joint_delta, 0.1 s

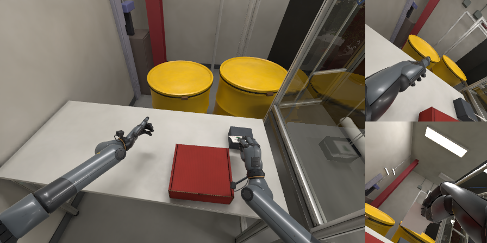R joints 0 36 -38 97 70 42 -40, 594 -197 189, 93 16 -34, 35 2 94, 0, tips 17 42 122, 24 54 124, 6 55 124, -13 47 120. L joints 6 48 -30 98 72 -10 59, 604 200 179, 30 -91 -30, -92 -36 18, 0, tips 67 -95 79, 27 -81 104, 6 -85 111, -16 -78 105. Torso joints 813. Base. Head 7 46. Camera 130 10 769, 69 8 -72, 12 -99 0

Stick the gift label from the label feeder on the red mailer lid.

R482491489528498507477501t503511496i499491496m500495497r500500500 Lt499500500i500500501m500500500r500501500 B500500500
